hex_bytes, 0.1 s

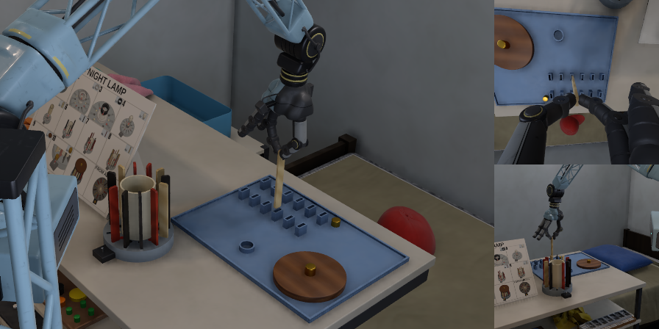R 122 850 1533, -7 100 7, -65 -9 75, 0, tips 0 -12 175, 30 104 173, 0 11 177, -30 103 173. Base. Camera 1053, 3 51 86, 100 -5 0

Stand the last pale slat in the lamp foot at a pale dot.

8208217498007FA80EFFF800800800800800800800800800800800800800800800
